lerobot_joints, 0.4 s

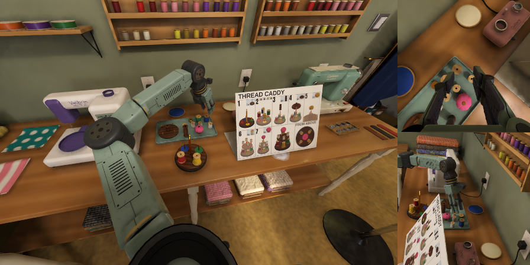R joints -30 95 77 87 88 77 -7, 835 -219 125, 27 -35 -90, -78 -63 1, 40. Torso joints 561. Base. Camera 236 -20 536, 71 -18 -68, -25 -97 0
{"j1.pos": -29.6, "j2.pos": 95.3, "j3.pos": 77.2, "j4.pos": 86.8, "j5.pos": 88.2, "j6.pos": 76.8, "j7.pos": -7.3, "grip.pos": 34, "t1.pos": 561.4, "forward.pos": 0.0, "left.pos": 0.0, "turn_left.pos": 0.0}

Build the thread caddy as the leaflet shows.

{"j1.pos": -25.5, "j2.pos": 91.3, "j3.pos": 77.8, "j4.pos": 76.1, "j5.pos": 85.7, "j6.pos": 76.0, "j7.pos": 12.5, "grip.pos": 34, "t1.pos": 561.4, "forward.pos": -0.1, "left.pos": 0.1, "turn_left.pos": 0.0}
